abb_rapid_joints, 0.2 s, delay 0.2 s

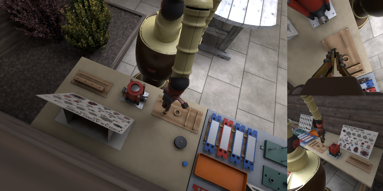R joints -23 2 50 100 4 27 133, 441 183 898, 0 4 -100, -91 41 1, 4. Torso joints 260. Base. Camera 827 124 1756, -41 -9 -91, -39 92 8
MoveAbsJ [-22.7,1.6,49.9,100.2,4.3,27.1,133.1], vmax, fine, tool0;
g_MoveTo 4.1;
Set_torso [259.8];
Set_base [0.0,0.0,0.0];

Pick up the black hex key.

MoveAbsJ [-22.6,0.9,49.5,100.6,4.2,27.9,133.1], vmax, fine, tool0;
g_MoveTo 0.0;
Set_base [0.2,0.1,0.0];
